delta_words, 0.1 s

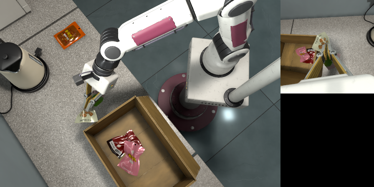R -182 852 180, -39 80 -46, -77 0 64, 4. Camera 1966, 0 97 25, 100 0 0

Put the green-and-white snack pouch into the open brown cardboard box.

R right 46 up 24 near 35 tipaway 1 ccw 3 tipright 3 open 1
